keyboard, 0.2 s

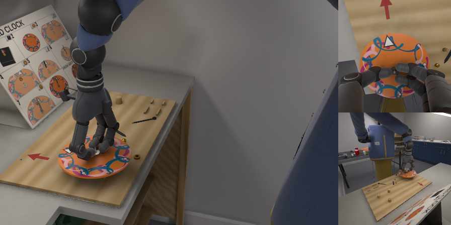R -166 567 810, 0 100 -1, 45 0 90, 8, tips 0 -18 160, 15 12 161, -15 12 161. Base. Camera 631, 2 49 87, 100 -3 0

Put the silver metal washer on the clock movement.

> f5 w1 x8
